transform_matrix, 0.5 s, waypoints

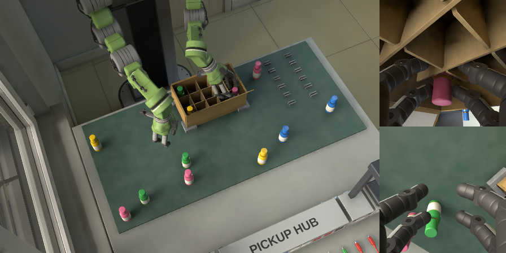R 583 -134 158, 0 0 -100, -69 73 0, 31, tips 19 -23 146, 18 23 147, -18 23 147, -18 -23 147. L 469 192 96, 42 41 -81, -71 71 -1, 30, tips 18 23 146, 18 -23 146, -18 -17 147, -18 18 147. Base. Camera 1333 -285 1647, -45 15 -88, 39 92 -4
right matrix: -0.727 -0.687 0.001 0.583 -0.687 0.727 -0.005 -0.134 0.003 -0.004 -1.000 0.158; gripper: 0.031; thumb: 0.019 -0.023 0.146; index: 0.018 0.023 0.147; middle: -0.018 0.023 0.147; ring: -0.018 -0.023 0.147
left matrix: -0.565 -0.708 0.424 0.469 -0.578 0.706 0.408 0.192 -0.588 -0.014 -0.809 0.096; gripper: 0.030; thumb: 0.018 0.023 0.146; index: 0.018 -0.023 0.146; middle: -0.018 -0.017 0.147; ring: -0.018 0.018 0.147
base: 0.000 0.000 0.000

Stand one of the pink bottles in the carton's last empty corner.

right matrix: -0.727 -0.687 0.001 0.583 -0.687 0.727 -0.006 -0.134 0.003 -0.005 -1.000 0.158; index: 0.018 0.023 0.146; middle: -0.018 0.022 0.147; ring: -0.018 -0.022 0.147
left matrix: -0.568 -0.707 0.421 0.469 -0.579 0.707 0.406 0.192 -0.585 -0.013 -0.811 0.095; index: 0.018 -0.022 0.146; middle: -0.018 -0.025 0.147; ring: -0.018 0.025 0.147
